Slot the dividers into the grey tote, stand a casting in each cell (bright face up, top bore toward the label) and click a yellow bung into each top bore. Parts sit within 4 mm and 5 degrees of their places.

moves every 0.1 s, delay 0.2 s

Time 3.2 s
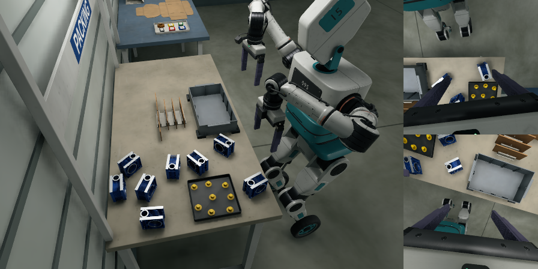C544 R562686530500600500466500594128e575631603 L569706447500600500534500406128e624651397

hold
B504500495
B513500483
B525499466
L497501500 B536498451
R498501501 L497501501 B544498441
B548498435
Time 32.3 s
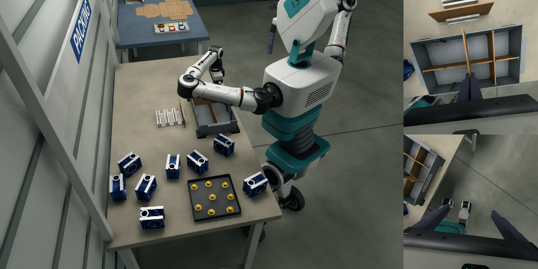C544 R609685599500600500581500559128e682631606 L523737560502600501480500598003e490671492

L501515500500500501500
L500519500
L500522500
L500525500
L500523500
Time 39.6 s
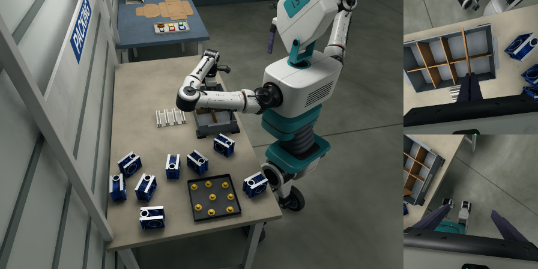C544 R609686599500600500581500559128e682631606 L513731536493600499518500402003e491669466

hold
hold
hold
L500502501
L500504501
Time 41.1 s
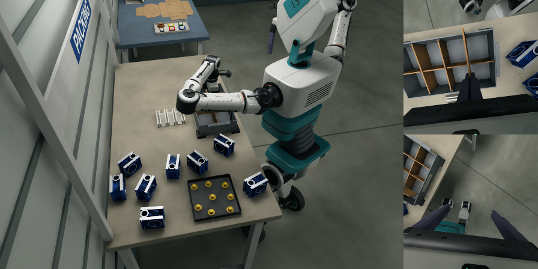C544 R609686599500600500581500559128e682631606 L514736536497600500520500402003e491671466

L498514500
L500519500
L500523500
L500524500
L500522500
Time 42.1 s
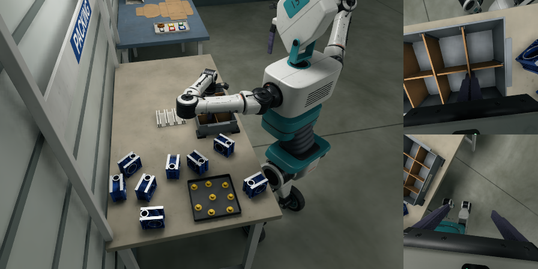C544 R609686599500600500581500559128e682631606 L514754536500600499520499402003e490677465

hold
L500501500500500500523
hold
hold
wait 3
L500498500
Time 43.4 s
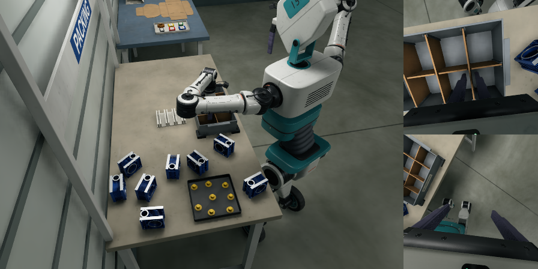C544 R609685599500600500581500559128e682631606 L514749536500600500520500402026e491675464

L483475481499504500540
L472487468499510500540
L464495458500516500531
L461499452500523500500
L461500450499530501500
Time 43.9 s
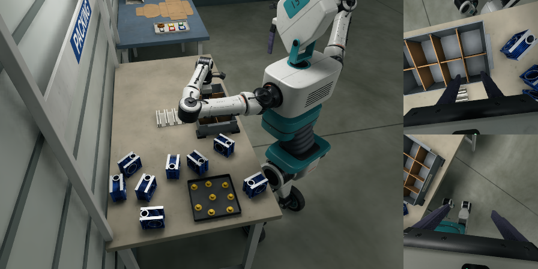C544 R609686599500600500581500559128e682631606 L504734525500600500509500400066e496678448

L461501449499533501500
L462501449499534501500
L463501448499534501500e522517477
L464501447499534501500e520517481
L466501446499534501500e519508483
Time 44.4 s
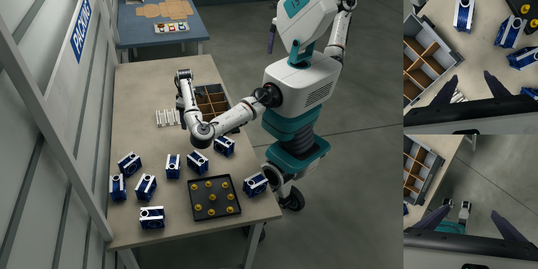C544 R609685599500600500581500559128e682631606 L483734498500600501452501412080e509689429

L467501445499534501500e519494482
L469500443499534501500e519486483
L470500443499535501500e515484487
L471500443499535502500e511488491
L472501442499534502500
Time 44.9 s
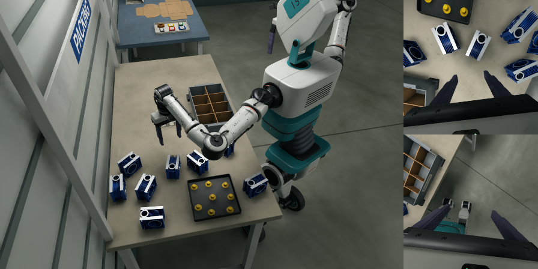C544 R609685599500600500581500559128e682631606 L464734468501600501409502459080e519686420

L473502441499532501500
L475503441499529501500
L477505444499522502500
L479506450499514502500
L484508462498507501500
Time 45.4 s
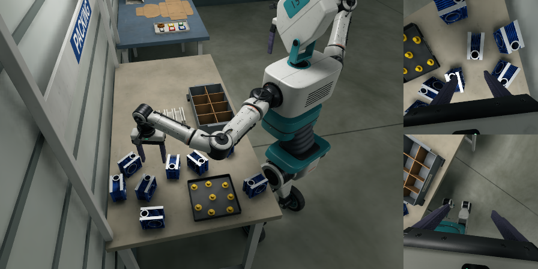C544 R609685599500600500581500559128e682631606 L451735440501600501401501513080e520684418

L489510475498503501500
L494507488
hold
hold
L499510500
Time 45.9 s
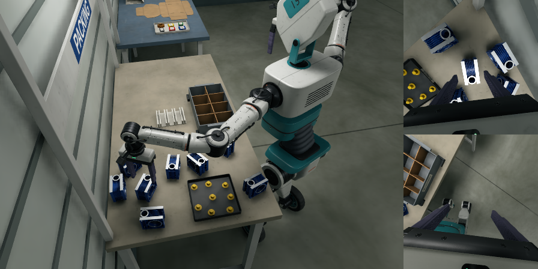C544 R609685599500600500581500559128e682631606 L444739422500600501404500527080e518683420

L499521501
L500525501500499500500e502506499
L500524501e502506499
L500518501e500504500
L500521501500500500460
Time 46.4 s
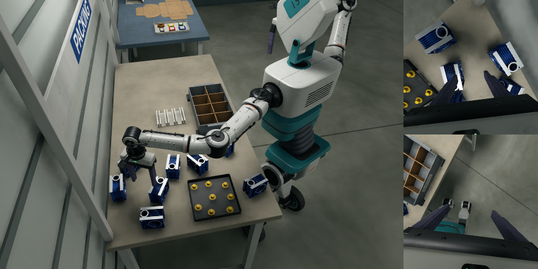C544 R609686599500600500581500559128e682631606 L443746422500600500403500526080e518684420

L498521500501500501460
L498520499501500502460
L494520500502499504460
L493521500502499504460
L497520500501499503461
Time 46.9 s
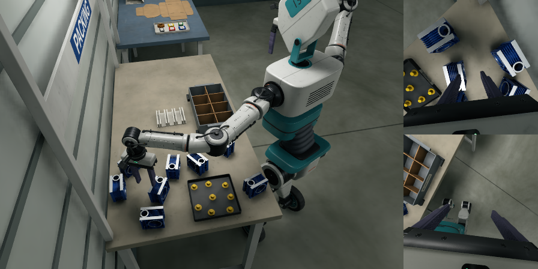C544 R610686599499600500581501559128e682631606 L445746422504600498404504527048e516684421

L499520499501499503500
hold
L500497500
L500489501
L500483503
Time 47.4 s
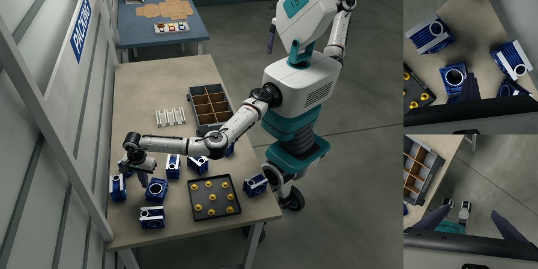C544 R609685599500600500581500559128e682631606 L444752422501600500403501526000e518686420

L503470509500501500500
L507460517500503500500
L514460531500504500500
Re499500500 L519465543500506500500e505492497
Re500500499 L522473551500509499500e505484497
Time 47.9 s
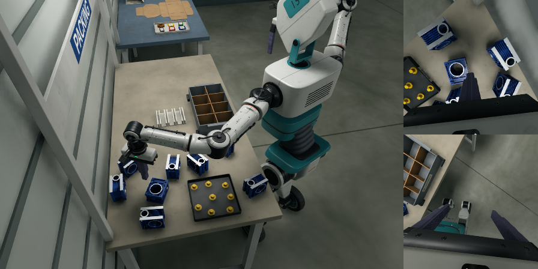C544 R609685599500600500581500559128e682631606 L445739426500600500404500528000e519684419

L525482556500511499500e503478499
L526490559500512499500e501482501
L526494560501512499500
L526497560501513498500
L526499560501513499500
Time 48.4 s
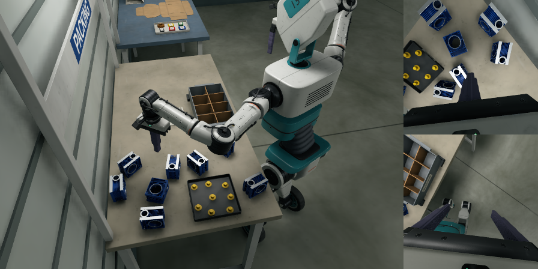C544 R609686599500600500581500559128e682631606 L459725457499600499411499546000e521676418

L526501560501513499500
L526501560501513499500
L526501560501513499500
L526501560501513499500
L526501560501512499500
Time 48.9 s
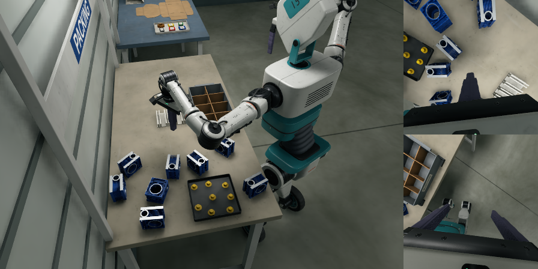C544 R609685599500600500581500559128e682631606 L474724489499600499425500566000e509678429

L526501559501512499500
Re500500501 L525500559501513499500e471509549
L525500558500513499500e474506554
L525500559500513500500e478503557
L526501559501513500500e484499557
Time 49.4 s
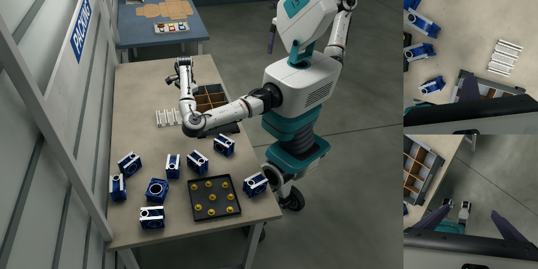C544 R609685599500600500581500559128e682631606 L489724522500600500443500582000e493684455

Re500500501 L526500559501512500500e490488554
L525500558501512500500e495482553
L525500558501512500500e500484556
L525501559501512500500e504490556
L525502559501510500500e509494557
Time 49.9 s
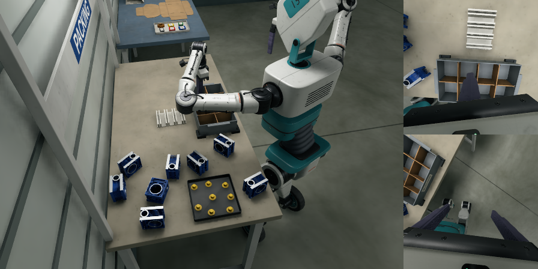C544 R609686599500600500581500559128e682631606 L503725550500600499462501593000e488680481

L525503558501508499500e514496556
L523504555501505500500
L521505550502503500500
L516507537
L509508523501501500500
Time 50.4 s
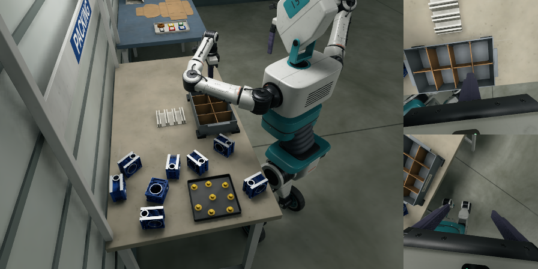C544 R609686599500600500581500559128e682631606 L517726582500600499478501598000e496676513

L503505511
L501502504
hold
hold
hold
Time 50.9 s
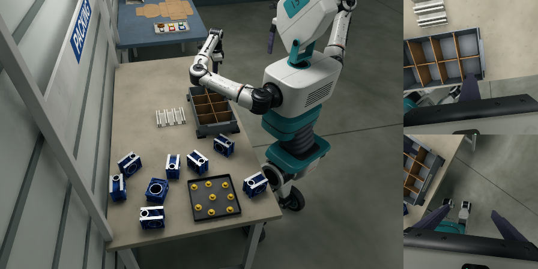C544 R609685599500600500581500559128e682631606 L523728593500600499480500598000e501677523

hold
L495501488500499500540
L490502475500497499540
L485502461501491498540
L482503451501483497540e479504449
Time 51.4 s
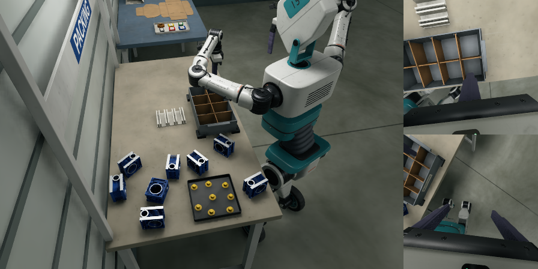C544 R609686599500600500581500559128e682631606 L521729590500600500479500598000e500677521

L482504448501476496540e482502443
L483503450501470496540e487504442
L485503457502468496540
L486502463502467496540
L486502465503467496521
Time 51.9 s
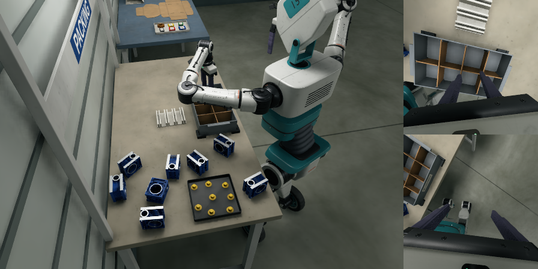C544 R609686599500600500581500559128e682631606 L511730564505600505441499581065e489680494

L486502466504467496500
L487502467504468497500
L487503467504468498500
L485502467504468499500
L485502466504468499500
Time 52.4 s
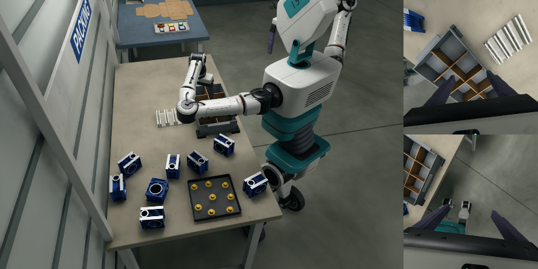C544 R609685599500600500581500559128e682631606 L503731546505599516405499531097e490682465

L485502466504468500500
L484502466505468501500
L484502466505467501500
L484502465504467501500
L484502465503468502500e526500470
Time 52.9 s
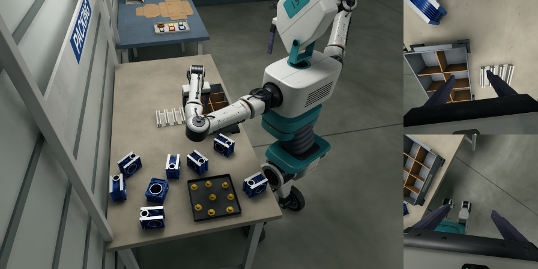C544 R609686599500600500581500559128e682631606 L494733527491597525405500469097e501682439

L484502465503468503500e526501473
L484502464503468504500e526502476
L484502463503468504500
L484502462502468504500
L484502462501467504500
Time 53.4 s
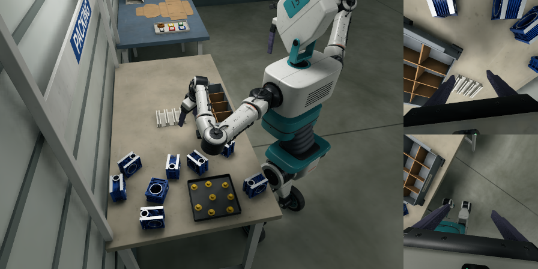C544 R609686599500600500581500559128e682631606 L484734505470593519447500415097e519682420

L484502462501467505500
L485502462500468505500
L486502461500468505500e507500496
L486501460499467505500
L486501460498467505500
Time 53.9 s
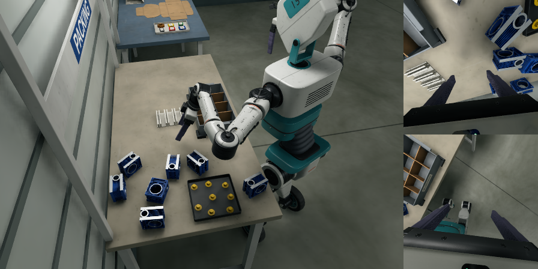C544 R609685599500600500581500559128e682631606 L475735484456590497506500400097e527680414

L487502460498468505500
L488502461498468504500
L489501460497467504500e490502506
L489501460496467504500
L489502458496468503500e491495506
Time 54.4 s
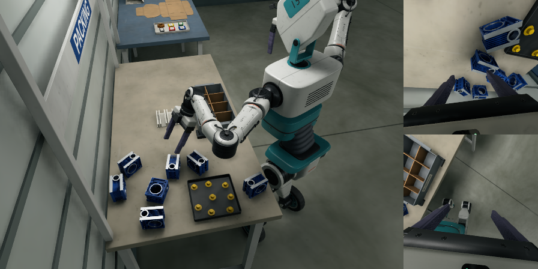C544 R609686599500600500581500559128e682631606 L468736464459586470559500419097e526679415

L488503453495468503500e492490506
L486505449495470502500e493488506
L486515450496476502500e496490504
L488525454497483502500
L491527468498491501500
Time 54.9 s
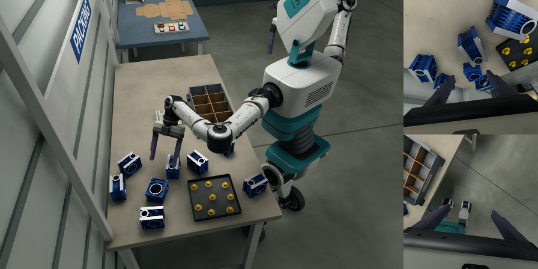C544 R609685599500600500581500559128e682631606 L460738439481581444594499467097e521676418

L495524483
L498515494500500500500
hold
L500501501
hold
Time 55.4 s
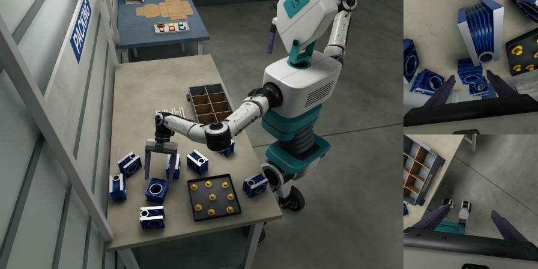C544 R609685599500600500581500559128e682631606 L457749427488579440598499480097e519675420

L500502499
L499509493
L498517487
L497520485
L497518486
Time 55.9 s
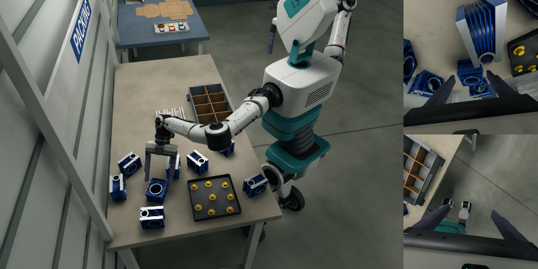C544 R609686599500600500581500559128e682631606 L457752425488579440598500479097e520675419

L498512491
L499507495500500501460
L500503498501500501460
L500501499501500500460
hold
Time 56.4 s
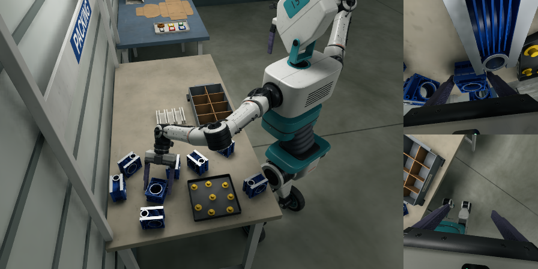C544 R609686599500600500581500559128e682631606 L455760419487579440598500479097e519675420

L500500501500500500460
L500500501500500500490
L500498500500500500490
L500493500500500500490
L500487500
L500485500505499499500
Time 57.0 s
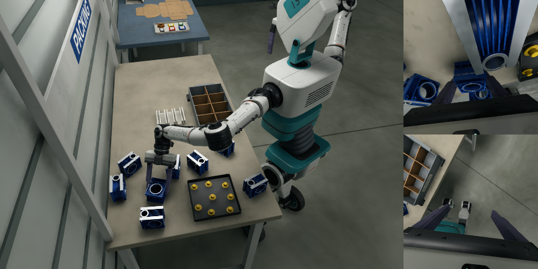C544 R609686599500600500581500559128e682631606 L455759419487580441598500479075e520675419

L500486500511496498500
L500489500516494498500
L501493500520493498500
L501496501522493498500
L500496501521493498500e511511493
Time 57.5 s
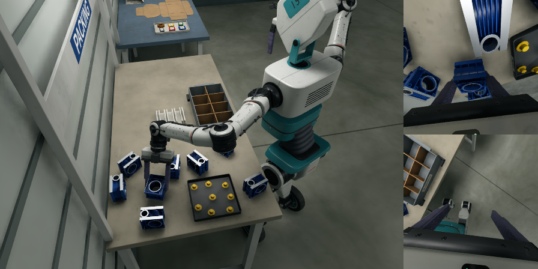C544 R609685599500600500581500559128e682631606 L456753419493588453599500484075e524674416

L499496500521493499500e507511495
L500496500521493500500e508509495
L500495500521493501500
L500496500521492501500
L500497500521492501500
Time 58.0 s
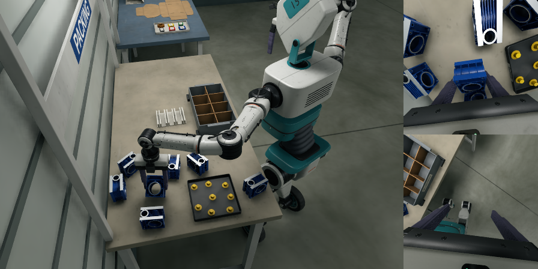C544 R609685599500600500581500559128e682631606 L456751420500600493600500498075e530678413

L500497500521493502500
L500500500521493503500
L500502500521493504500
L500503500521493504500
L500503500521493504500
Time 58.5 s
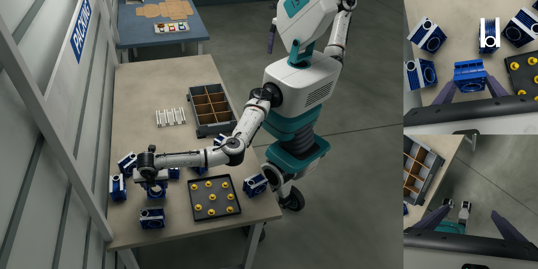C544 R609686599500600500581500559128e682631606 L456750420496594534599500512075e532685411

L500503501521493505500
L499503501520493506500
L500505501518493505500
L500506502514495504500
L500506501507497502500
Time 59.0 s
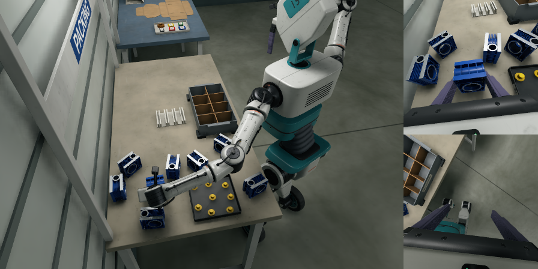C544 R609685599500600500581500559128e682631606 L455752420481572567597501526075e532697413

L500506501502499501522
L500503500501500500500
L501502499
L500502500
L501500499
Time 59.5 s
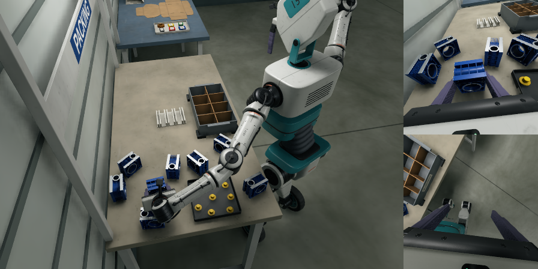C544 R609686599500600500581500559128e682631606 L455755421475560576595500531094e531703415

L502495495
L504490489
L505481484499500500500
L506474482497500499500
L505477487491500497500
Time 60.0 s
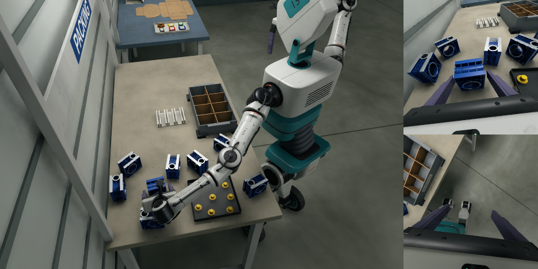C544 R609686599500600500581500559128e682631606 L457752417476561576595500531097e529699415

L502483493486500495500
L502486496484500494500
L501488497484500494500
L501488497484500495500
L500489498484500495483
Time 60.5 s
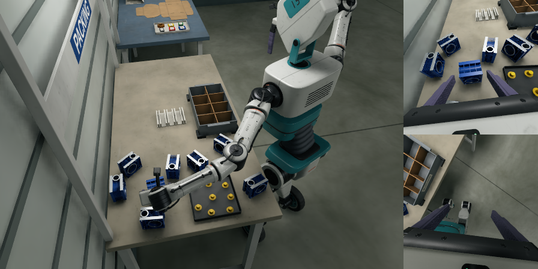C544 R609686599500600500581500559128e682631606 L458742412480576562595500531097e535690410

L500490501484500494500
L499492505483500494500
L498496507483500495500
L497499508484500495500
L496501509484500494500
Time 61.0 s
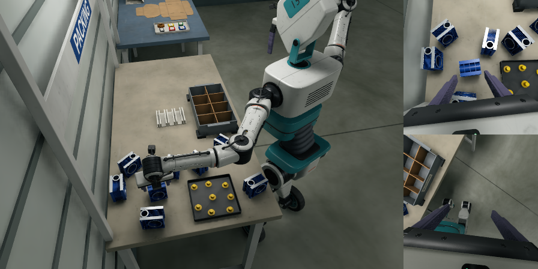C544 R609686599500600500581500559128e682631606 L458736412489593534595500531080e538678409

L496503510485500494500
L496503513487500495500
L495503514489500496500
L497502509
hold
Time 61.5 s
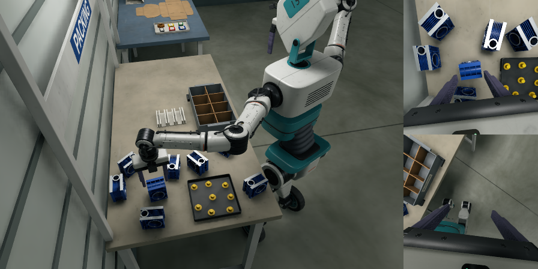C544 R609686599500600500581500559128e682631606 L456737417498600505595500531080e533670412

L500500500500500500500
L500500500
L500500501499500500517
L499502504495500499500
L497505508491500497500
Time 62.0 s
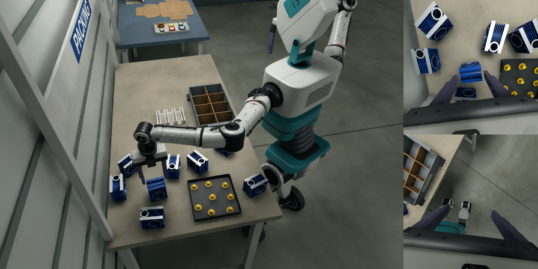C544 R609685599500600500581500559128e682631606 L456737420500600500595500531080e530669414

L496505509487500495500
L497504506485500494500
L498504505484500494500
L499503505484500495500
L498503505484500495500
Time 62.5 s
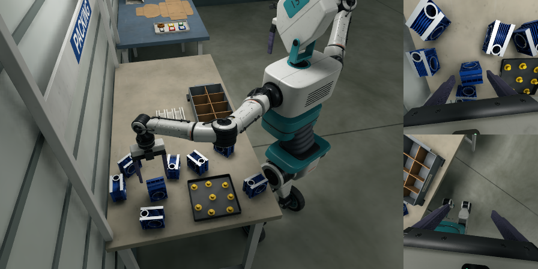C544 R609686599500600500581500559128e682631606 L454739423506598481595500531097e523668418

L498503504484500494500
L498504505484500494500
L498504505484500495500
L499504504485500495500
L499505502485500494500
